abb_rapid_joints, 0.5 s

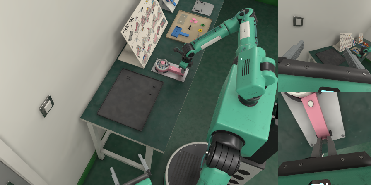R joints 58 83 -93 118 68 -62 -130, 389 -450 49, 0 0 -100, -16 -99 0, 15. L joints 3 37 52 130 -74 80 -15, 417 417 476, 73 -68 -7, -67 -73 13, 110. Torso joints 716. Base. Camera 251 718 1526, 20 -50 -84, -92 -38 1
T_ROB_R: MoveAbsJ [58.0,83.0,-92.8,117.8,68.5,-61.6,-130.4], vmax, fine, tool0;
T_ROB_R: g_MoveTo 14.9;
T_ROB_L: MoveAbsJ [2.9,36.6,52.3,129.5,-73.6,80.2,-15.1], vmax, fine, tool0;
T_ROB_L: g_MoveTo 110.0;
Set_torso [715.6];
Set_base [0.0,0.0,0.0];

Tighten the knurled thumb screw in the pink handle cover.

T_ROB_R: MoveAbsJ [54.1,82.9,-88.5,117.8,68.3,-62.5,-66.5], vmax, fine, tool0;
T_ROB_R: g_MoveTo 11.0;
Set_base [-0.1,0.0,0.0];
